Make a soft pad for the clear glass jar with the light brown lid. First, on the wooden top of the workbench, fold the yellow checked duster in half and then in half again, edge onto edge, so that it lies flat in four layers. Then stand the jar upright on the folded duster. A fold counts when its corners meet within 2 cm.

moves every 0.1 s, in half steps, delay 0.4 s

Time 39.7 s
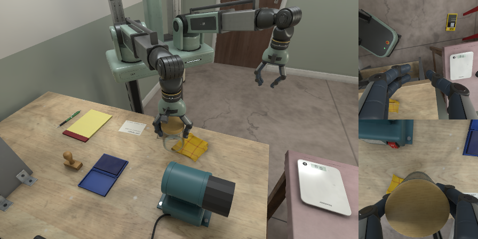C542 R495624367499600496402500522071t500453646i512541647m488542646e486565393 L590606421500600500584500445030t500524646i512477647m488477647e576551441

R513532505
R504518501
hold
hold
hold
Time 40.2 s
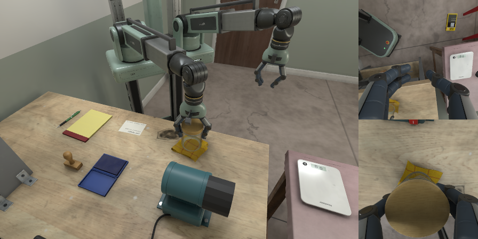C542 R511632373499600496402500522071t500453646i512541647m488542646e498573397 L590606421500600500584500445030t500524646i512477647m488477647e576551441

R498498500
hold
R498500500
hold
R498500500
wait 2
Rt500515499i500488499m500487499
Rt500501500i500500501m500500501
Rt500498500i500502500m500502500
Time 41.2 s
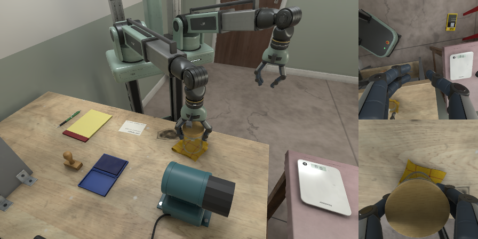C542 R511635373499600496402500522071t500453646i512541647m488542646e498575397 L590606421500600500584500445030t500524646i512477647m488477647e576551441

Rt500496500i500504500m500504500
Rt500490500i500512499m500512499
R500500500t500485499i500517499m500516499
Rt500491500i500513500m500512500
Rt500497500i500506500
hold
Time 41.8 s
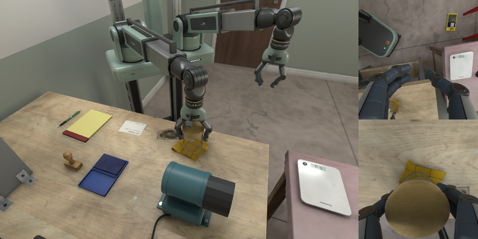C542 R511635373499600496402500522078t500450646i512545647m488545647e498575397 L590606421500600500584500445030t500524646i512477647m488477647e576551441

Rt500501500
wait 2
R498488500
R498472500
R500442500
R500414500
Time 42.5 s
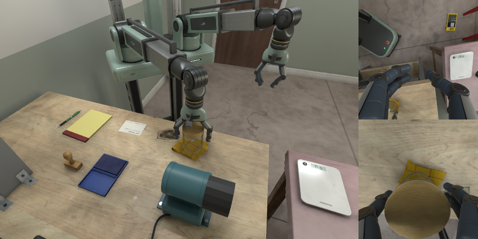C542 R511635373499600496402500522102t500440646i512559647m488559647e498575397 L590606421500600500584500445030t500524646i512477647m488477647e576551441

R494390499
R479378498
R450390496502500500500
R415420494504500499500
R386450492
